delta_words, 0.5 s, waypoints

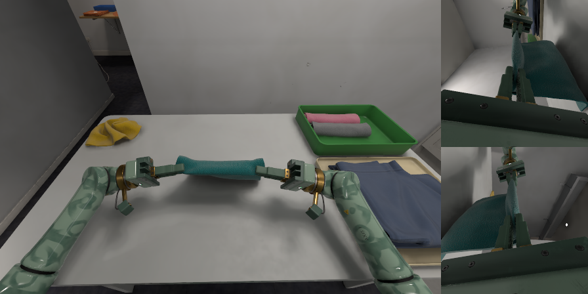R 105 376 283, -98 -6 18, -1 -94 -35, 7. L -109 374 289, 99 -6 15, 0 93 37, 8. Base. Head 0 45. Camera 522, 0 71 71, 100 0 0

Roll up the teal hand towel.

R up 2 away 6 tipaway 20 ccw 1 close 2 L up 1 away 3 tipaway 20 ccw 1 close 3 B500500500 E500500
